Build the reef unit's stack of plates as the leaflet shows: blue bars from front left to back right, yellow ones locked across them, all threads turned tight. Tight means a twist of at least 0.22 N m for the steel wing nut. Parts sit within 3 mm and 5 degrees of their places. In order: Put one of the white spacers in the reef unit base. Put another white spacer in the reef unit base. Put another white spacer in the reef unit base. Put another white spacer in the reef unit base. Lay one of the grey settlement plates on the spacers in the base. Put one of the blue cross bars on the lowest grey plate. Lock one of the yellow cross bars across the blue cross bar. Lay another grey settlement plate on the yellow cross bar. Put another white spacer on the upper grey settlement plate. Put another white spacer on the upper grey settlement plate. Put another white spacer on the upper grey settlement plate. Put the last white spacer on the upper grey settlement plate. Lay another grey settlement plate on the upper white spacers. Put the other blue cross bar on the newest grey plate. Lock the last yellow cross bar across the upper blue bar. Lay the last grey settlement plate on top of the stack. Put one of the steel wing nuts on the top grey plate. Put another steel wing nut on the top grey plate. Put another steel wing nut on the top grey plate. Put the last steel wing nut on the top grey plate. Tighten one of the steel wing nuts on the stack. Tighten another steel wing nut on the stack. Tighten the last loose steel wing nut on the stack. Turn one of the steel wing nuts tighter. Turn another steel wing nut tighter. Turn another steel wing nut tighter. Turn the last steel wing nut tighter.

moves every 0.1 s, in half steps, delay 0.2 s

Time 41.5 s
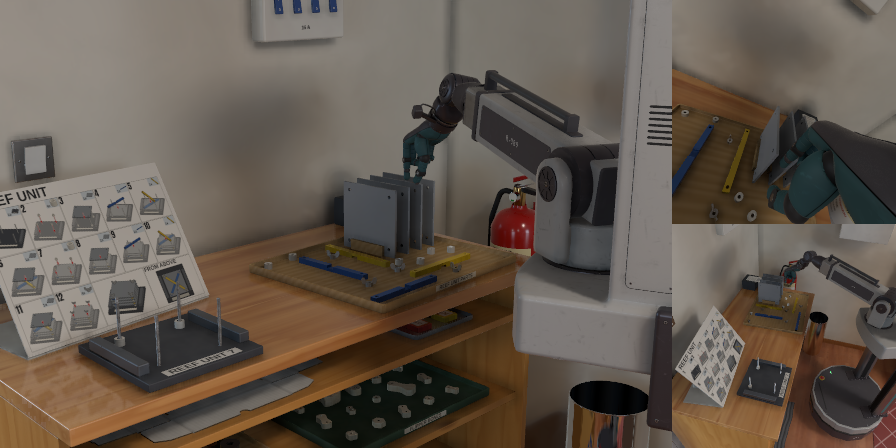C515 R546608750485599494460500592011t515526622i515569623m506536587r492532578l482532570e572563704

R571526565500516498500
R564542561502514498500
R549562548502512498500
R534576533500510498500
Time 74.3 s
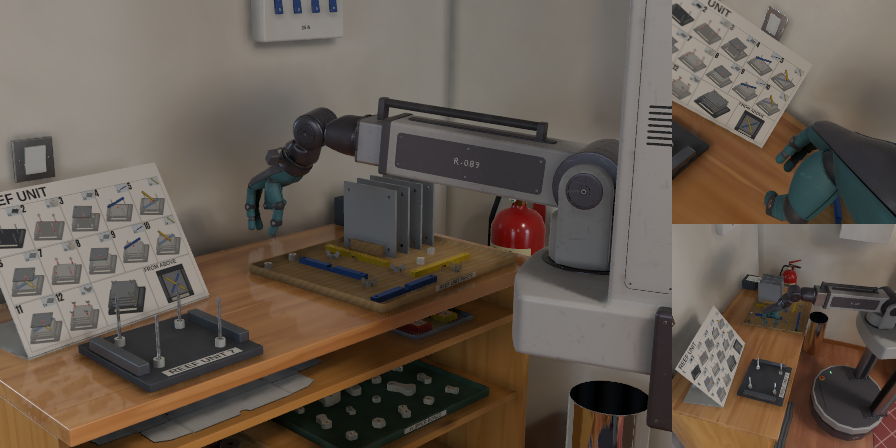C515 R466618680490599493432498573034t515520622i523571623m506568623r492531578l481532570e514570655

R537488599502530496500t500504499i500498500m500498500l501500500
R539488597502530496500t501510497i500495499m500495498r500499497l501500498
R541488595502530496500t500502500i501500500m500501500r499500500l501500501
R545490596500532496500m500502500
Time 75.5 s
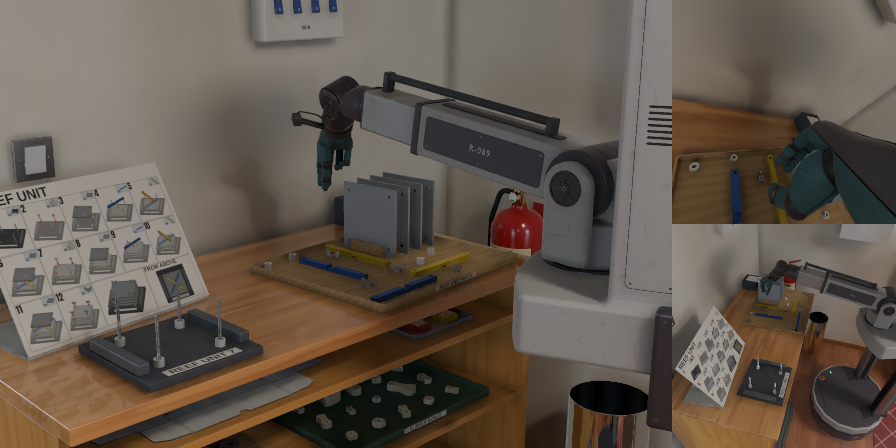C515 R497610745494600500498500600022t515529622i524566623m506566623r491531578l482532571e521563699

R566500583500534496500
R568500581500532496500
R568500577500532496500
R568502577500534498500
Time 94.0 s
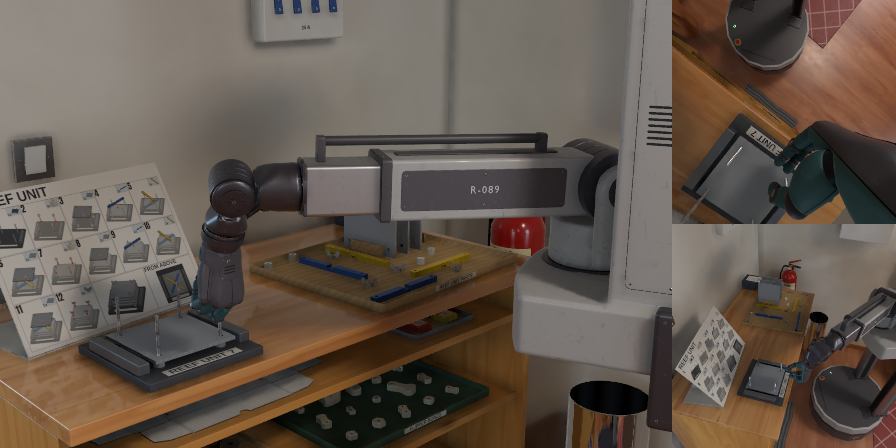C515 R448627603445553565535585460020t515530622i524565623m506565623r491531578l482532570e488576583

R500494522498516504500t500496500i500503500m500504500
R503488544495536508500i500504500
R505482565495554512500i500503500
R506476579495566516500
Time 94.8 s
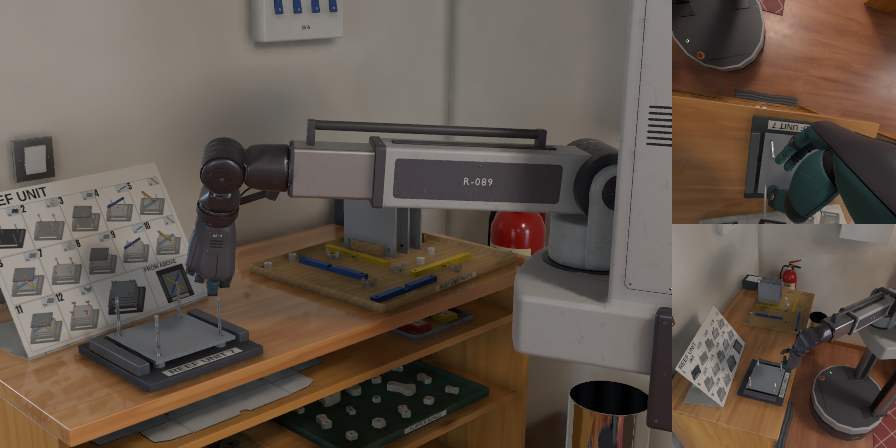C515 R451621621478551583499585447028t515526622i524569623m506569623r491531578l482532570e483572595

R512482581499572520500
R512484581499572520500
R514488581498572522500
R516492579500572522500
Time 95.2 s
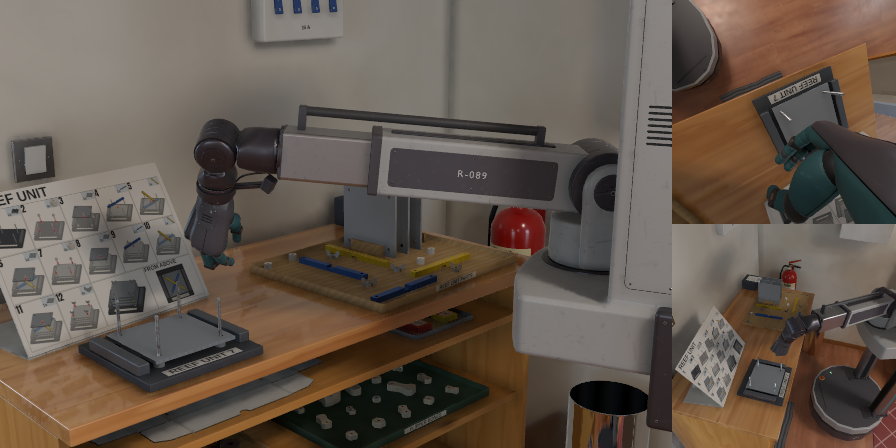C515 R455617641522554581454579460028t515526622i524569623m506569623r491531578l482532570e479568610

R516496577502572522500
R516498579504572522500
R516500579504572524500
R518504578506572525500
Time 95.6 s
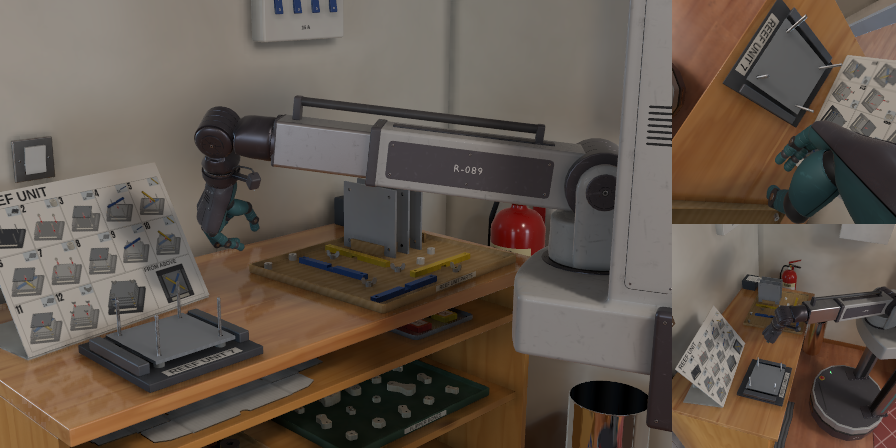C515 R460615657552561560427568494028t515526622i524569623m506569623r491531578l482532570e477566625

R520508580508572525500
R520512580508570525500
R520516580510568525500
R522520582512570525500
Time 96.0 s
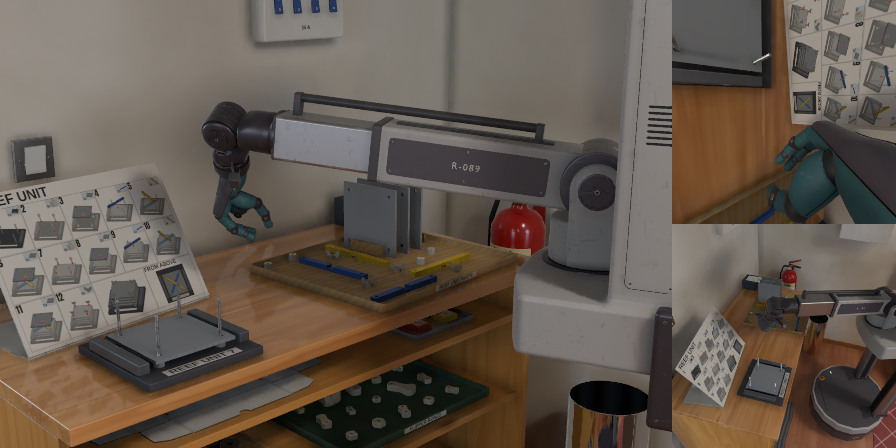C515 R464616672565569533424555534028t515526622i524569623m506569623r491531578l482532570e477566642

R524522584512570525500
R526524584514570525500
R530528586516570525500
R532530587516568525500
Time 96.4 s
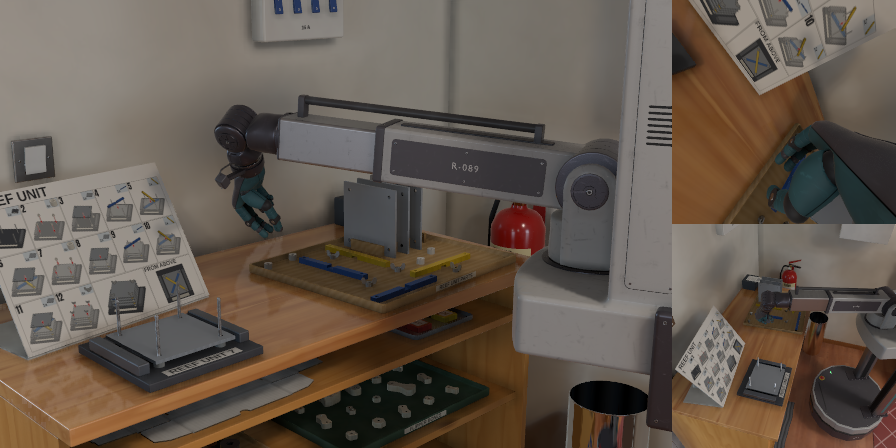C515 R469621688561579505445538574028t515526622i524569623m506569623r491531578l482532570e479570658

R534532587518568523500
R537534589520568524500
R542536587520566524500
R548536588522568524500
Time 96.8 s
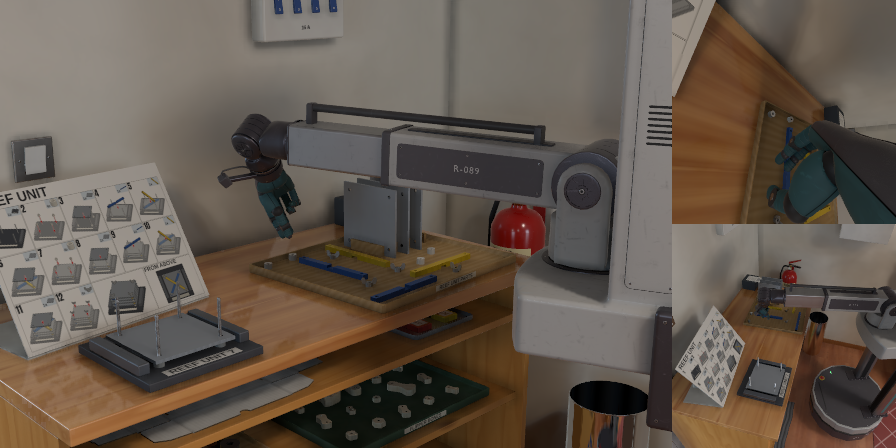C515 R476628707542590487486520597028t515526622i524569623m506569623r491531578l482532570e483575674

R550538588524568524500
R552540588524566522500
R548540580523558520500
R541544567519550515500
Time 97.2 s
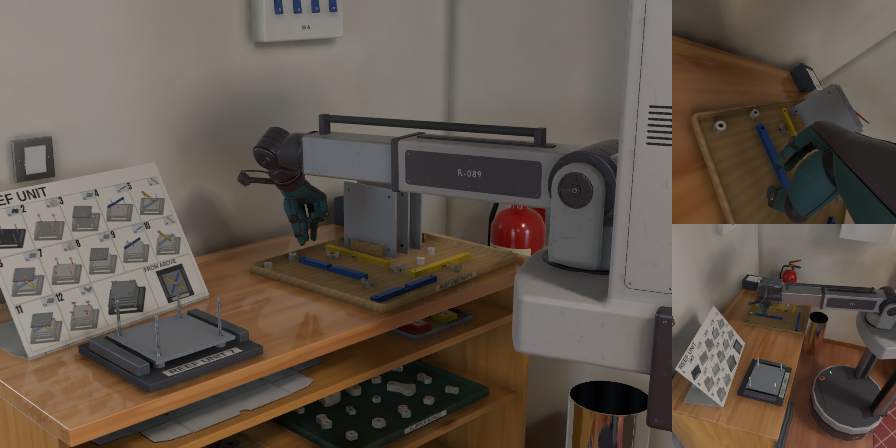C515 R485636726517598487535506594028t515526622i524569623m506569623r491531578l482532570e490583690

R527542546513536511500
R514536525510520507500
R507520511
hold
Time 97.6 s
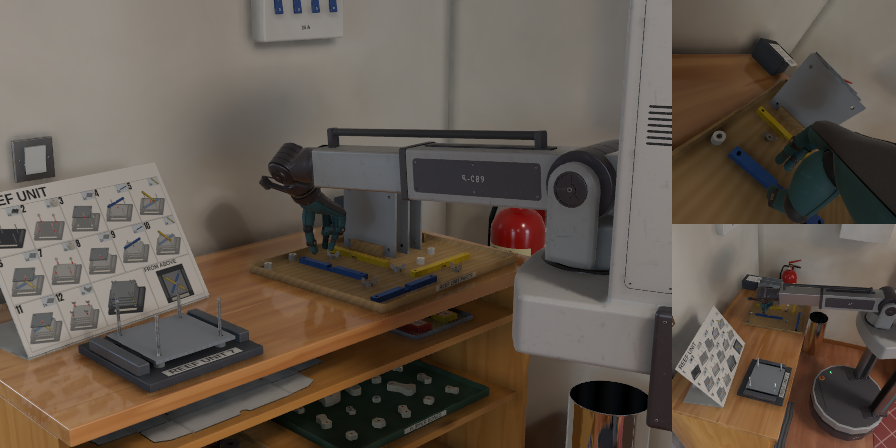C515 R493646741501600497566501575028t515526622i524569623m506569623r491531578l482532570e495592702

hold
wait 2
R498500500
R498500498
hold
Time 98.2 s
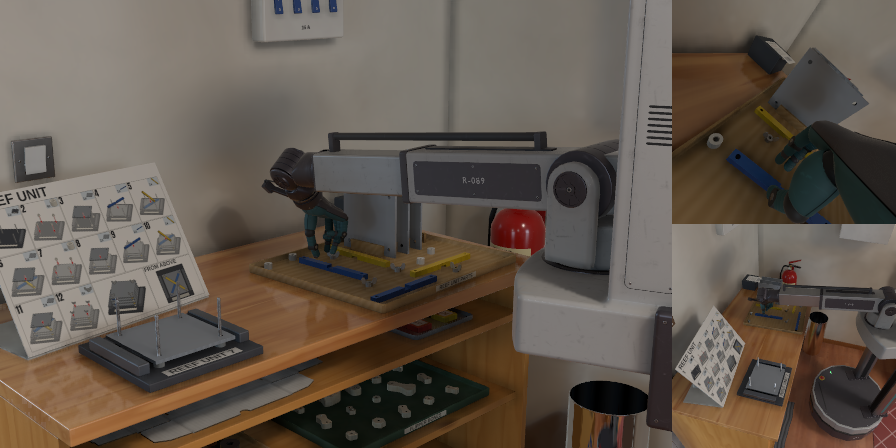C515 R494648742500600500569500573028t515526622i524569623m506569623r491531578l482532570e496595703

hold
hold
R500516502500502500500
R502530502
R502532500
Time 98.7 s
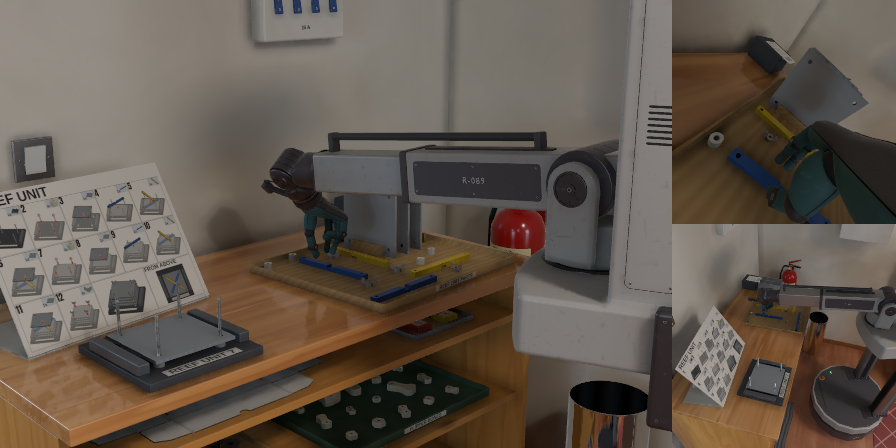C515 R494648742500600500569500573028t515526622i524569623m506569623r491531578l482532570e496595702

R500526500
R498516500
hold
hold
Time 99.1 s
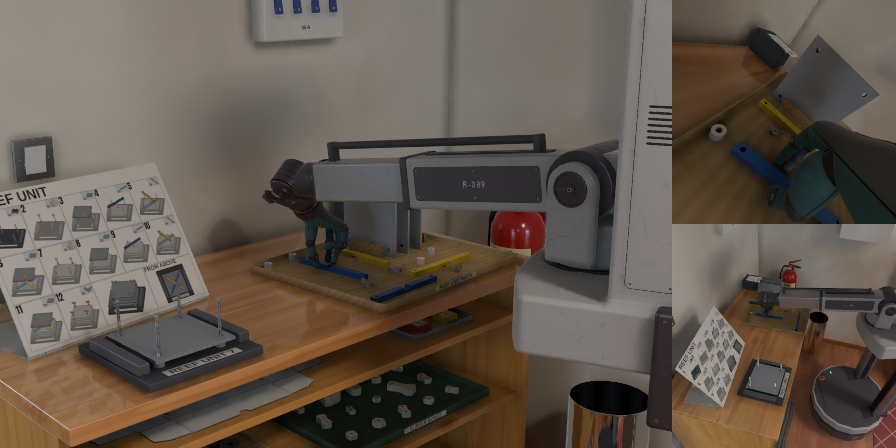C515 R495654742500600500569500572028t515526622i524569623m506569623r491531578l482532570e496600703

hold
R500500502t500504500i500497500m500496500
Rt500506500i500496500m500495500
Ri500496500m500495500
Rt500505500i500495500m500495500
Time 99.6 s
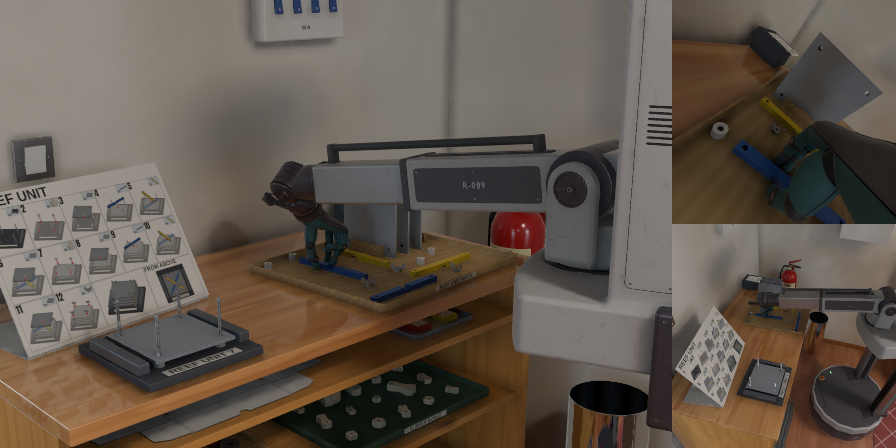C515 R494655742500600500569500572026t515527622i524568623m506568623r491531578l482532570e496601703

Rt500504500i500495500m500495500
Rt500504500i500495499m500495500
Rt500499500i500496499m500499500
Rt500508497i499497499m500496498r500500498
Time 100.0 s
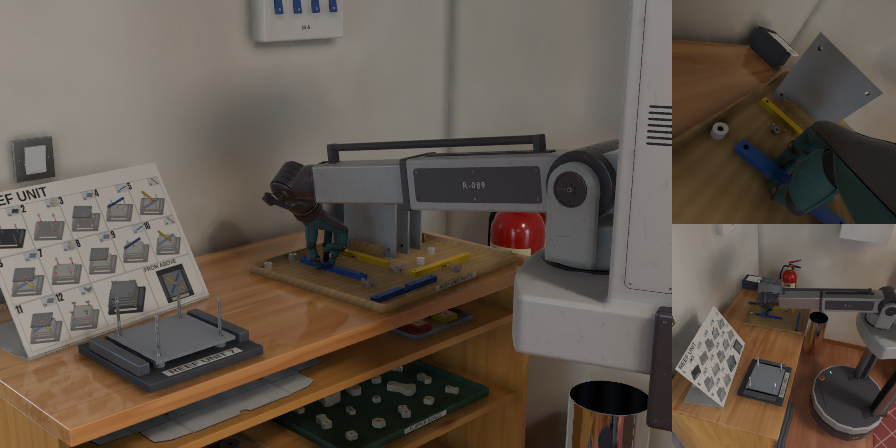C515 R494655742500600500569500572014t515533622i524562623m506562623r491531578l482532570e496601703

Rt501517493i498494499m499492496r500499496l501499497
Rt503524490i498491498m499489495
Ri498490497r500499496l502499496
R500502500i499488497m500488495r500499496l502500496
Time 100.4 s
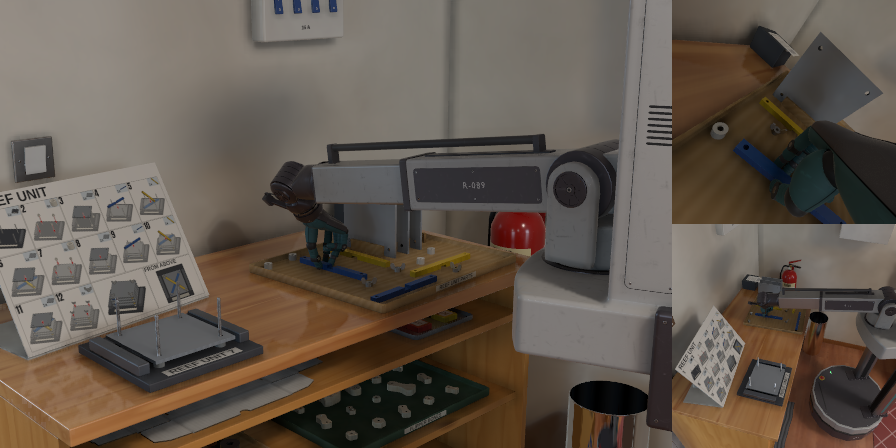C515 R494656742500600500569500572012t515534622i523561623m506561623r491531576l482531568e496601703

Rt502521491r500499496l502500496
Rr500499496l501499496
Ri498490497r500499496l500499496
hold
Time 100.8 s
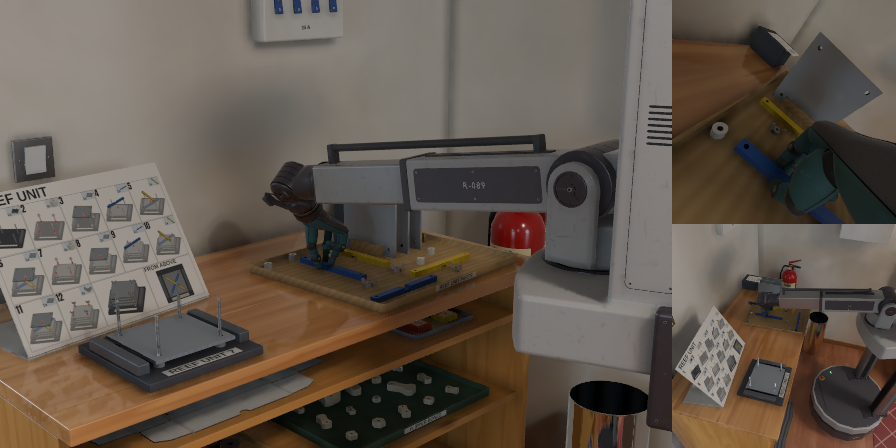C515 R495656742500600500569500572011t516534622i524560622m507560623r492530572l484531563e496601703

Rr500499496l500500498
Rl501500503
hold
hold
Rl501500503
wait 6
R496480498500498500500
R493460489500492498500
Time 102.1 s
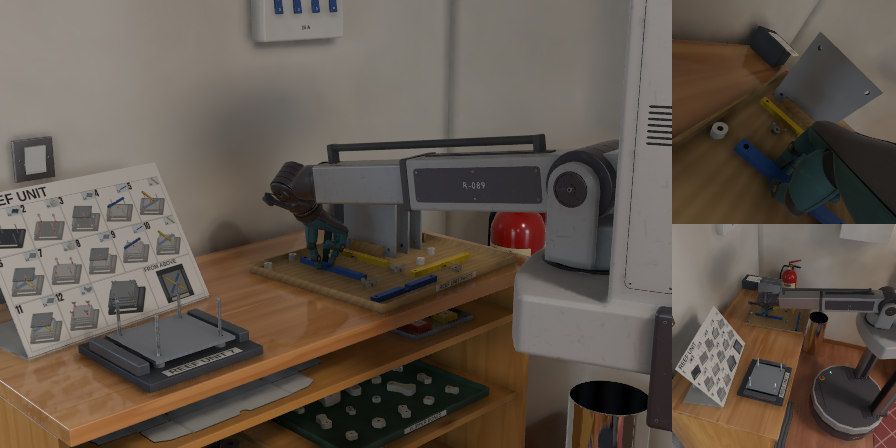C515 R495656742500600500569500572011t516534622i524560622m507560623r492528569l484529561e496601703

R479456460500478498500
R463464431500462500500
R454468414500454500500
R451470408500452498500
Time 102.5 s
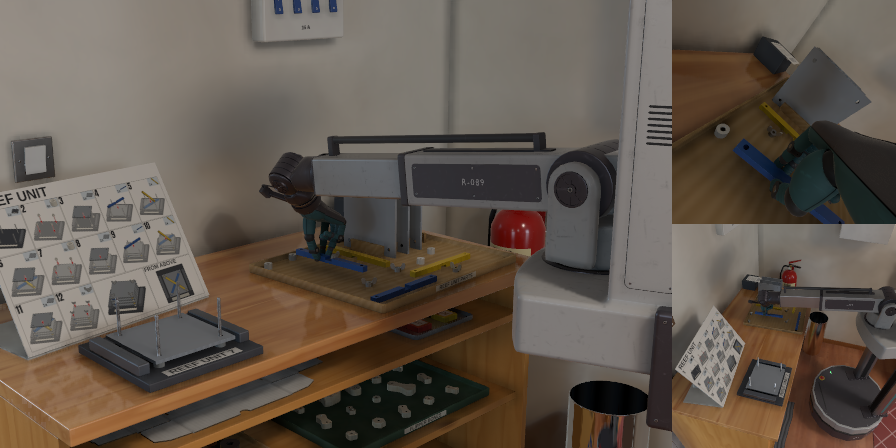C515 R492649738501600500563500578011t515534622i524560622m507560623r492528569l484529561e495595698

R451472410498452498500
R451472410498450500500
R451472408500450500500
R451474408500450500500
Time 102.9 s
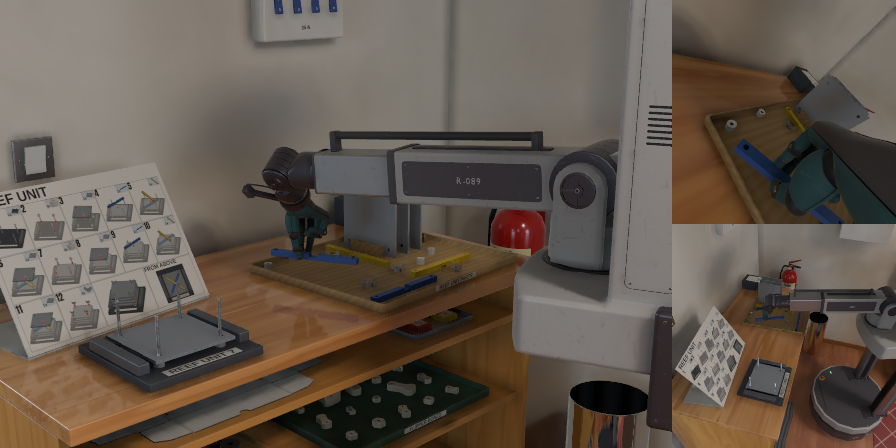C515 R482642718502600500532499595011t515534622i524560622m507560623r492528569l484529561e496589677

R451476408498450500500
R451476408498450500500
R451476410498450500500
R451480410498450500500
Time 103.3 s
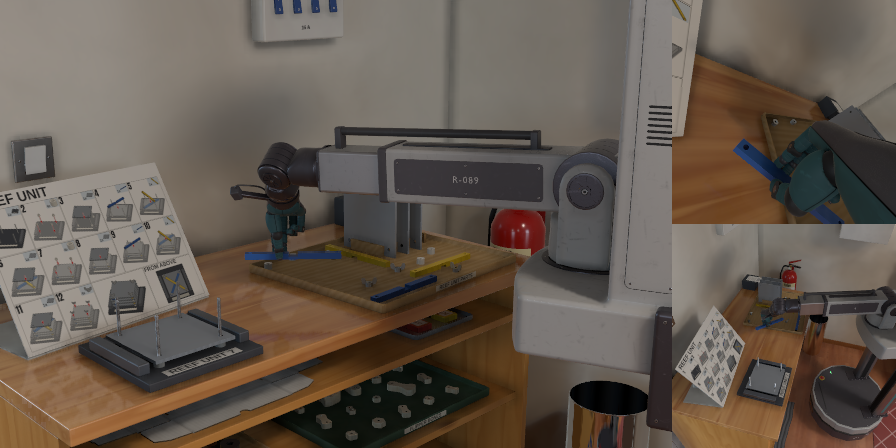C515 R471636698503600501494499600011t515534622i524560622m507560623r492528569l484529561e497584658

R449482408500450500500
R449482410500450500500
R449482408498448500500
R449484408498448500500
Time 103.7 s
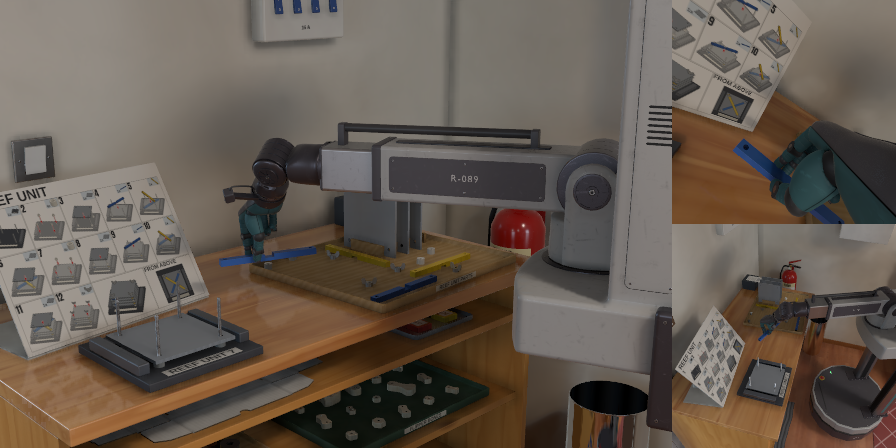C515 R462632680503600503461499592011t515534622i524560622m507560623r492528569l484529562e497580643

R449486408498450500500
R449488408498450500500
R449488410498448502500
R451490410498448502500
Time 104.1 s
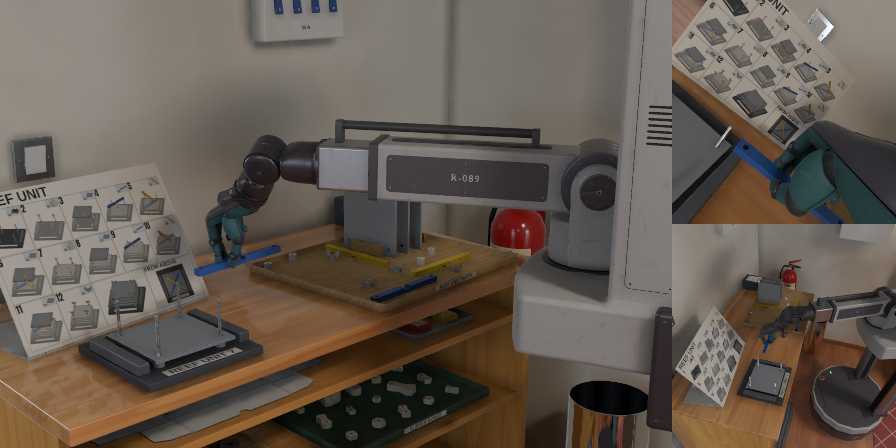C515 R449628657503600504426499567011t515534622i524560622m507560623r492528569l484529562e495577632

R451492410500450500500
R449492410500450500500
R450492412498452500500
R456498420498456500500
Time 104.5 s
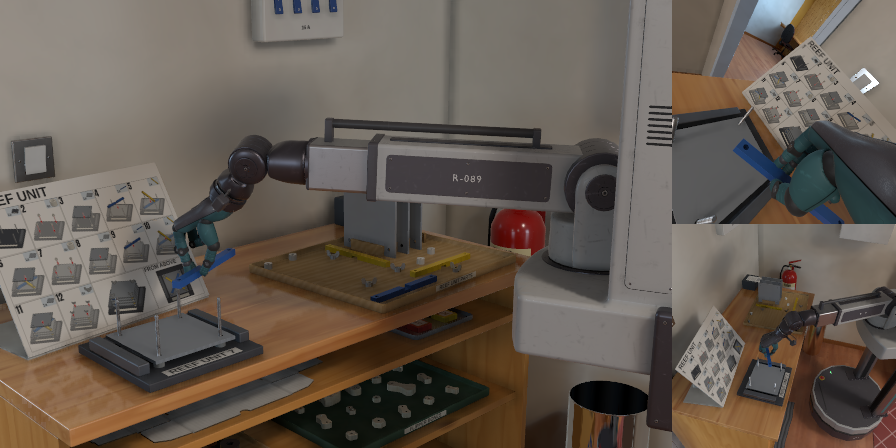C515 R438626636501600506406499534011t515534622i524560622m507560623r492528569l484529562e490575623

R468512447498468500500
R482526477498484500500
R492520493
R498506500498498502500
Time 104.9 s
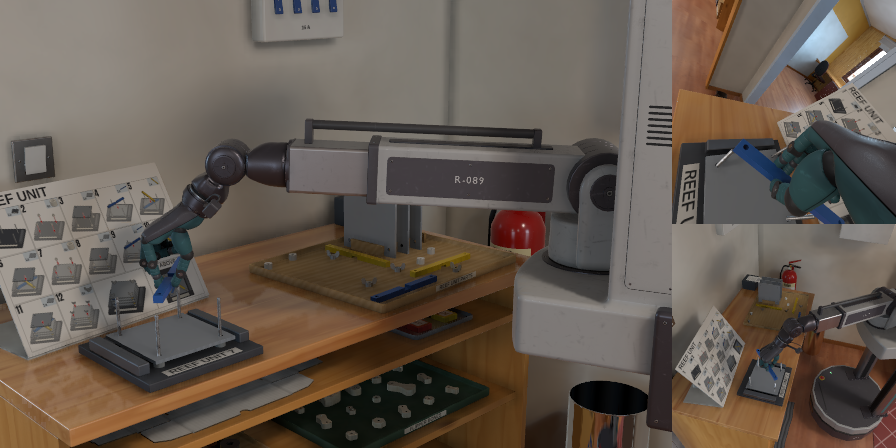C515 R429626619500600507400500503011t515534622i524560622m507560623r492528569l484529562e482575616

hold
R500500504
hold
hold
